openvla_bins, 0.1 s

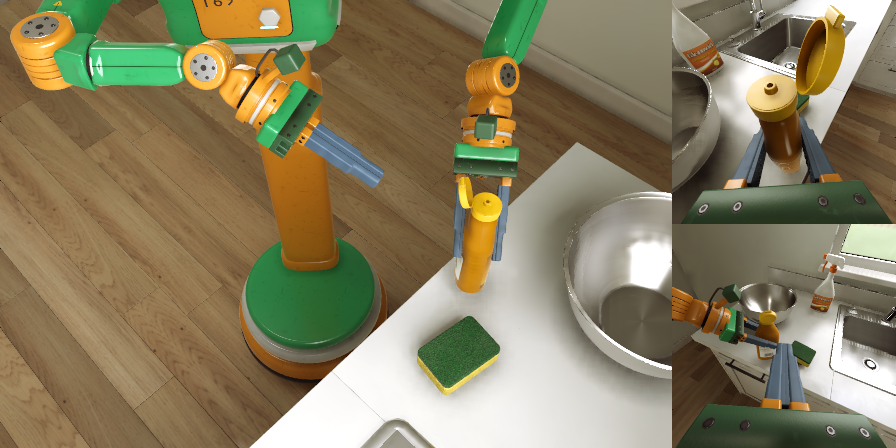R 42 -59 817, 83 55 12, -42 75 -51, 0. L 187 35 901, -8 100 2, -99 -9 15, 39. Camera 867, -6 -58 -81

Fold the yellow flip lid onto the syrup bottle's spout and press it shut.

128 128 128 128 128 128 1 120 128 123 128 128 128 107
